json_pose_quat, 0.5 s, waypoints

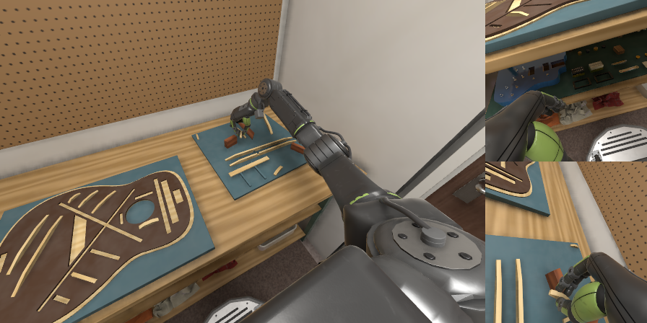R 647 -333 968, 9 -8 -99, 66 75 0, 4, tips 15 36 124, 24 54 126, 7 56 125, -10 42 58, -21 41 52. L 146 220 773, -8 -38 -92, -98 -13 14, 96, tips 15 12 123, 21 -106 124, 4 -106 125, -13 -107 122, -28 -104 102. Base. Head -29 46. Camera 91 -39 1433, 61 -33 -72, -48 -88 0
{"right": {"position": [0.647, -0.333, 0.968], "rotation": [0.054, 0.351, 0.934, -0.021], "gripper": 0.004, "thumb": [0.015, 0.036, 0.124], "index": [0.024, 0.054, 0.126], "middle": [0.007, 0.056, 0.125], "ring": [-0.010, 0.042, 0.058], "little": [-0.021, 0.041, 0.052]}, "left": {"position": [0.146, 0.220, 0.773], "rotation": [0.174, 0.746, -0.636, 0.093], "gripper": 0.096, "thumb": [0.015, 0.012, 0.123], "index": [0.021, -0.106, 0.124], "middle": [0.004, -0.106, 0.125], "ring": [-0.013, -0.107, 0.122], "little": [-0.028, -0.104, 0.102]}, "base": [0.000, 0.000, 0.000], "head": [-0.500, 0.798]}

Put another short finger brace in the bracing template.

{"right": {"position": [0.647, -0.335, 0.968], "rotation": [0.053, 0.351, 0.935, -0.021], "gripper": 0.000, "thumb": [0.016, 0.043, 0.122], "index": [0.023, 0.050, 0.125], "middle": [0.006, 0.054, 0.124], "ring": [-0.009, 0.041, 0.058], "little": [-0.021, 0.041, 0.053]}, "base": [0.001, 0.005, 0.017], "head": [-0.498, 0.797]}
